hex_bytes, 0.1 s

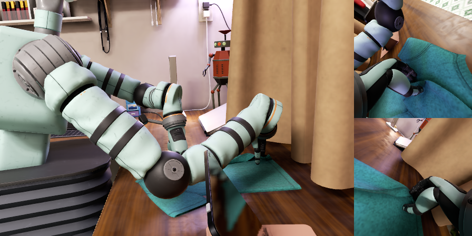R 218 303 813, 0 98 17, 35 -16 92, 28, tips 13 19 105, 18 60 105, 3 60 105. L -13 302 738, 0 98 18, -31 -17 94, 27, tips 12 -19 105, 18 -59 105, 3 -60 106. Base. Camera 1074, -1 21 98, 100 6 0

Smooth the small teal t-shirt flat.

7FF7E97FC8117F582BA6C8008008008008008008008008008027EF7FB81280A801A92800800800800800800800800800800800800
